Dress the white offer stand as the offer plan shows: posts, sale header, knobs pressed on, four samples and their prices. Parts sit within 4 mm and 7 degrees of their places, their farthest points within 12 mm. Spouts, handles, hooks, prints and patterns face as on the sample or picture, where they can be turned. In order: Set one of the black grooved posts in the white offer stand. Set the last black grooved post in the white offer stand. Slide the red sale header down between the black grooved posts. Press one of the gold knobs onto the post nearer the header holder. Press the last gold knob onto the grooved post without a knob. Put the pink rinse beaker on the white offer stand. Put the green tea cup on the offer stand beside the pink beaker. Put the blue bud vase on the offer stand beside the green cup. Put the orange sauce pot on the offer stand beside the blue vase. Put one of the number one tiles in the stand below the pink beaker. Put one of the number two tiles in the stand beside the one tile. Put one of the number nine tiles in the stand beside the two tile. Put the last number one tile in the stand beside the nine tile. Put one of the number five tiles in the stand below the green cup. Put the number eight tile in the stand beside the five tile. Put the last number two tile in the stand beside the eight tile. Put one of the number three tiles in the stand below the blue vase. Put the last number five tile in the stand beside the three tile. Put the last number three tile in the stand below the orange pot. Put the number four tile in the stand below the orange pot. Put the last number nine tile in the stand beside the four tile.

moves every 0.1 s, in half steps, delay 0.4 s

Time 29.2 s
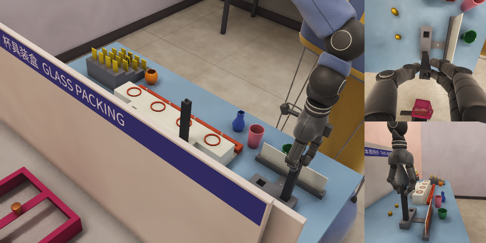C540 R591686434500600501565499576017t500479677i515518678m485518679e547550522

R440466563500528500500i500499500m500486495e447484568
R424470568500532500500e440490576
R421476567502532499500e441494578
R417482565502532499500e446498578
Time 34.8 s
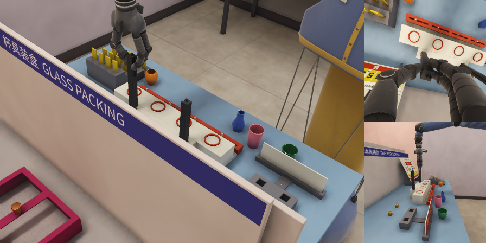C540 R472668520507600499588494453011t500482676i515514677m485518678e505552620

R498500492
R498502492e500502484
R500506496
R502506499
R503506501
R503508501
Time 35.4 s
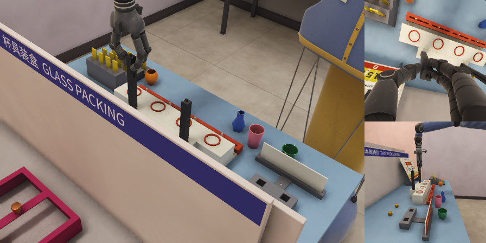C540 R471669519507600499588494454011t500482676i515514677m485518678e505553619

R504508500
R503508498
hold
Rm500483493
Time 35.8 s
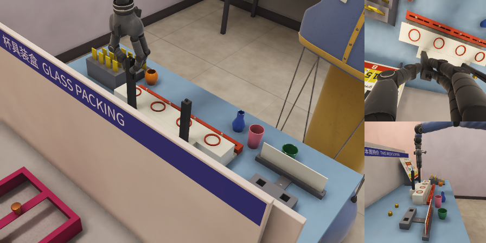C540 R471671518507600499588494454011t500482675i515514677m485518678e505553618

hold
hold
R504512500
R504522500
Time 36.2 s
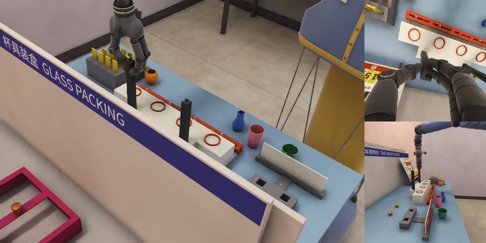C540 R471672518506600499588494454011t500482675i515514677m485518678e504554618

R504530502
R503534501
R503532501
R504528500
R505516501
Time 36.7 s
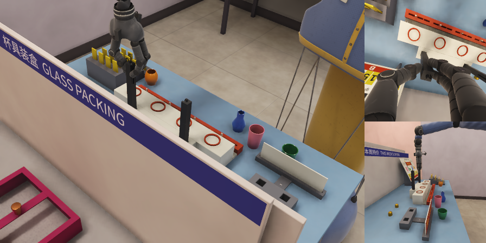C540 R471675518506600499588494454011t500482675i515514677m485518678e504555617

hold
hold
R503504501
Rt500508498m500488496
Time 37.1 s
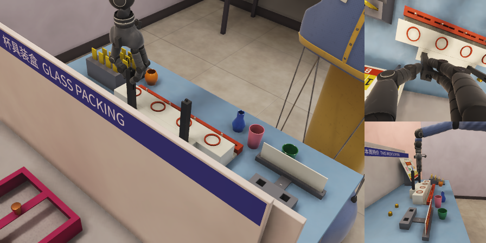C540 R471681518507600499588494454011t500482675i515514677m485518677e503559617

R503502501t500503499m500496499
R504498500t500499500i500501500m500501500
R504496500t500498500i500502500m500502500
Rt500497500i500504500m500503500
R503494501t500496500i500505500m500503500
R503492501
R504482500t500493500i500509501m500506500
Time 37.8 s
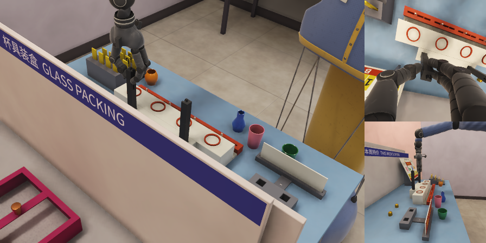C540 R471681518507600499588494454014t500481676i515514677m485520678e503559617

R504468500t500494501i500509501e504486495
R502446499t500495501e510472497
R503430498i500504501e512468500
R510432497500496500500t500498500m500501500e511472498
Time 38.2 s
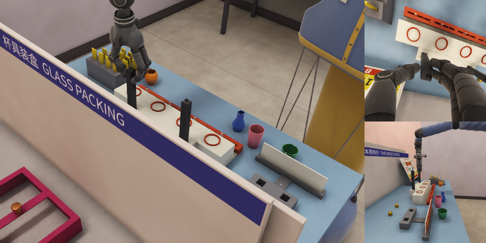C540 R471680518507600499588494454022t500477676i515519677m485523678e503559617

R518450494500492500500e509478495
R536468486500488500500e507484489
R558484476500484500500t500504500i500495500m500496500e505488485
R582496466501480502500t500511500m500489500
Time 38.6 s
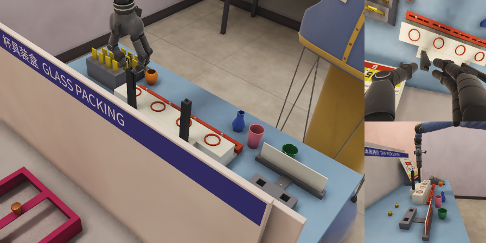C540 R471668518506600499589494454034t500471677i515527678m485528678e505553618

R595504461501476502500i500494500m500490500
R600512458500472500500t500505500i500495500m500495500
R599516459500472500500t500502500i500495500m500497500e501502462
R599520459500474500500t500502499i500498499m500498499e504498459
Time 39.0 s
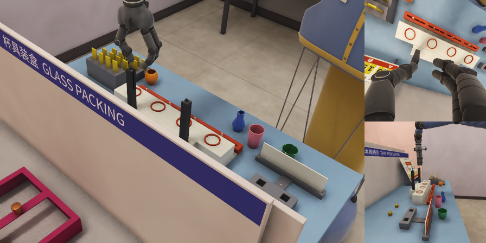C540 R480663514506600499593494463031t500472676i515526678m485526678e507548617

R597522460498474501500t500506498i500496498m500495498
R598524461498474501500t500501500i500498500m500499500
R596526462499474498500t500503499i500496499m500497499
R595528461499472498500t500505498i500495499m500496499e505510441
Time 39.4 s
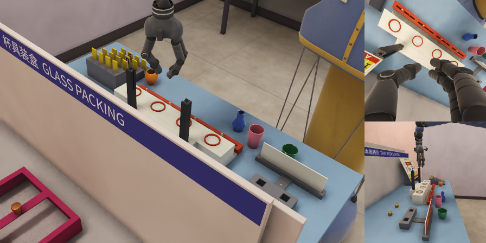C540 R501666505505600501598495483016t500480676i515520678m485518678e508546610

R595528461500472500500t500498501i500500501m500502501e509506437
R597528460498474501500e510510434
R597530460498474501500e510514434
R595532461500474500500e511516431
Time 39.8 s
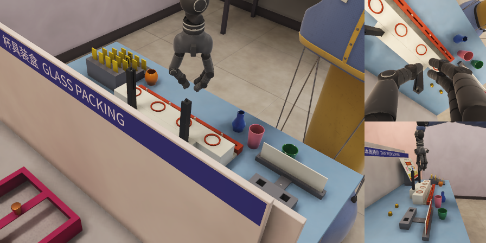C540 R522672496504600501600496503010t500484675i515516677m485515677e509547599

R593532462500474500500i500501500e515518426
R593532462498474501500e518518427
R595534461498474501500e519520426
R596534462500472500500e525520420
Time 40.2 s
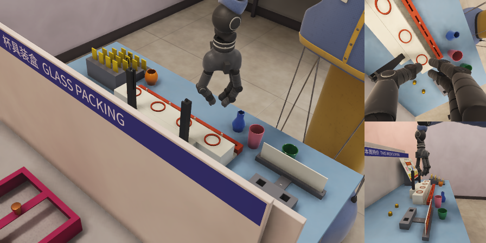C540 R542679487503600502597497524013t500482676i515517678m485517678e511547584

R593534462500472500500e530520420
R593536462498474501500e532524421
R593536462498474501500e534528420
R592536463498474501500e539528420
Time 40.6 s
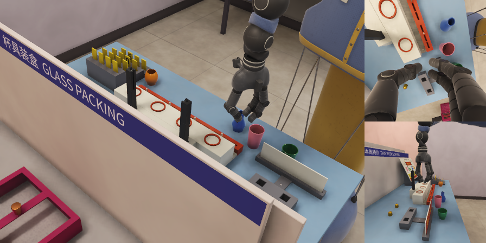C540 R562687479502600502591497542014t500481676i515517678m485518678e516551566

R590540464500474500500e542526422
R585540467500474500500
R574536468498478501500
R553528476497484499500
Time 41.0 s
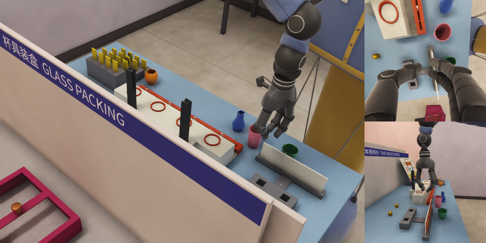C540 R582695470501600502580498560014t500481676i515518678m485518678e524555547

R531520486497490499500
R513508495
hold
R501498502500500500500
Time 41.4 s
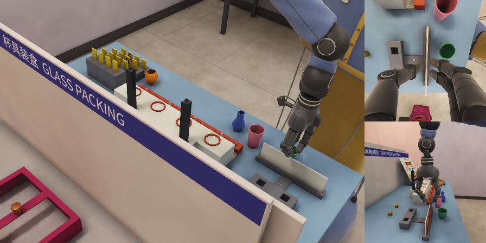C540 R599704463500600502568499573014t500481676i515518678m485518678e534560530

hold
hold
hold
hold
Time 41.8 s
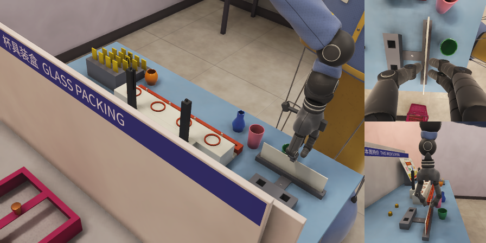C540 R601706462500600501566499575014t500481676i515518678m485518678e536563527

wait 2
R500508500
R501520502
R503534501
R502542499
R502536499e502528487
R503524501e502516492
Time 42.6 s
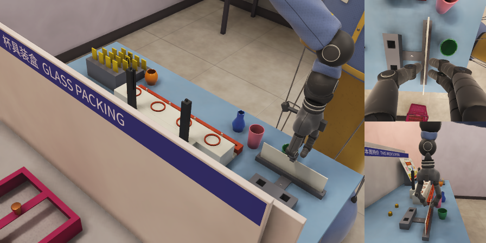C540 R601707462500600501566499575014t500481676i515518678m485518678e536563527

R503512501
hold
hold
Rt500504500i500495500m500496500
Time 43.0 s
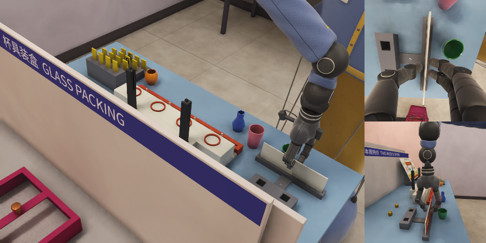C540 R601715462500600502566499575014t500481676i515518678m485518678e536569524

Rt500505500m500495500
Ri500495500m500495500
Rt500505500i500494500m500495500
Rt500505500i500495500m500495500
Rt500505500i500495500m500495500
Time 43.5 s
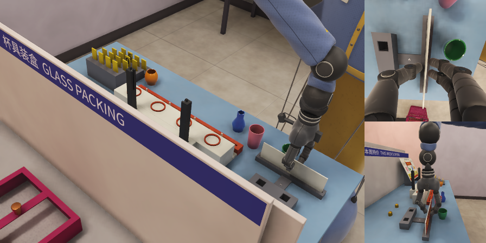C540 R601717462500600501566499575012t500482676i515517678m485517678e536570524

Rt500503498i500496498m500497498
Rt500510495i500491496m500492496
Rt500517491i500486493m500487494
Rt500519491i500485493m500486494
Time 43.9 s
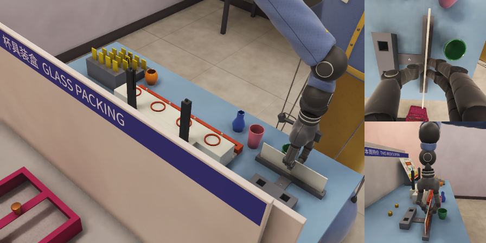C540 R601717462500600501566499575001t500488677i515511679m485511678e536570524

Ri500485493
Rt500518491
hold
hold
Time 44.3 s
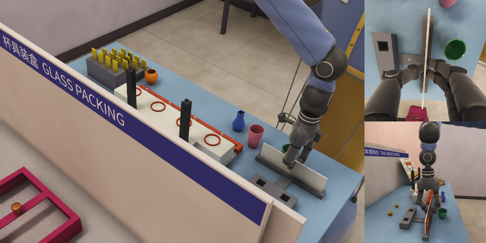C540 R601717462500600501566499575000t500489676i515510678m485510678e536570524

R503486501
R501472502
R495460503
R483454507
R462450518
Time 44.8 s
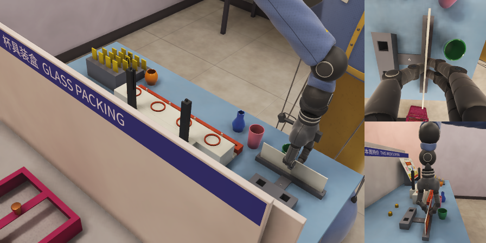C540 R601717462500600501566499575000t500489676i515510678m485510678e536570524

R441448525502500499500e465458560
R427444533e461456572
R419442536e460456579
R419444536e463460579
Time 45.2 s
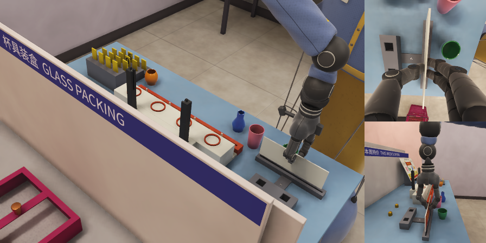C540 R599709463500600501566499575000t500489676i515510678m485510678e535565528

R418444534502500499500e468462579
R417446532e470464580
R415448533e474468578
R415448536503500501500e477468576
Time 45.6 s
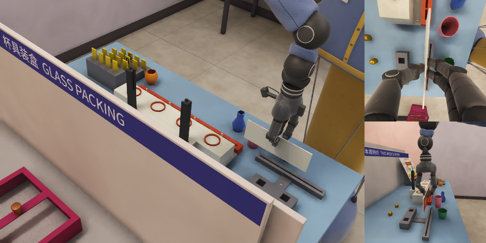C540 R584698470500600501566499575000t500489676i515510678m485510678e527555543

R413448534e482470573
R415448533e486472571
R415448533e488474570
R415450533502500499500e490476566
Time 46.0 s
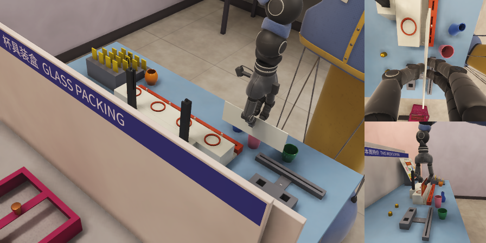C540 R565686477501600502566498575000t500489676i515510678m485510678e521546561

R412450533
R411452531
R410452529
R410454529e501482541
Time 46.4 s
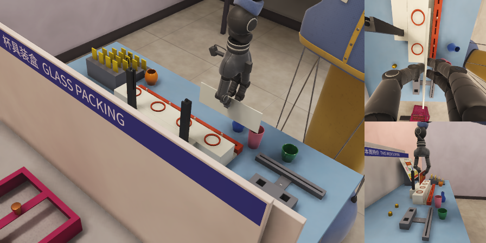C540 R545675485502600503566497575000t500489676i515510678m485510678e517539578

R410456529503500501500e505480532
R407456527
R408462521
R418472513
